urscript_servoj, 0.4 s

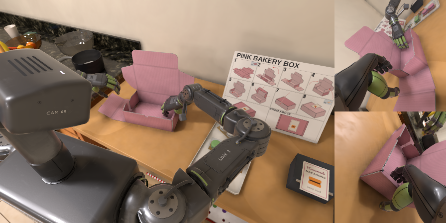R joints 85 29 -94 84 100 -47 -51, 545 -28 26, 29 -2 -96, -7 100 -4, 70, tips 15 4 125, 21 89 126, 4 89 125, -13 90 122, -27 92 108. L joints 83 77 -86 102 133 -41 -70, 496 277 121, 36 -25 -90, -32 87 -37, 55, tips 15 -12 125, 21 -82 126, 3 -81 125, -13 -83 122, -27 -84 109. Torso joints 387. Base. Camera -79 -308 714, 64 33 -69, 40 -92 -7
servoj([1.4852, 0.5068, -1.6454, 1.4641, 1.7501, -0.8175, -0.8894]) # right
rq_move(70) # right
set_thumb([0.015, 0.004, 0.125]) # right
set_index([0.021, 0.089, 0.126]) # right
set_middle([0.004, 0.089, 0.125]) # right
set_ring([-0.013, 0.090, 0.122]) # right
set_little([-0.027, 0.092, 0.108]) # right
servoj([1.4462, 1.3468, -1.4946, 1.7717, 2.3159, -0.7191, -1.2174]) # left
rq_move(109) # left
set_thumb([0.015, -0.012, 0.125]) # left
set_index([0.021, -0.082, 0.126]) # left
set_middle([0.003, -0.081, 0.125]) # left
set_ring([-0.013, -0.083, 0.122]) # left
set_little([-0.027, -0.084, 0.109]) # left
set_torso([0.387])
set_base([0.000, 0.000, 0.0000])

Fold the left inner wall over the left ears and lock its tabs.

servoj([1.4820, 0.4963, -1.6468, 1.4610, 1.7404, -0.8111, -0.8789]) # right
rq_move(69) # right
set_index([0.021, 0.088, 0.125]) # right
set_ring([-0.013, 0.089, 0.122]) # right
servoj([1.2033, 1.2711, -1.3867, 1.3017, 2.8153, -1.0114, -1.6226]) # left
set_index([0.020, -0.082, 0.126]) # left
set_middle([0.003, -0.082, 0.125]) # left
set_base([0.000, 0.000, 0.0001])
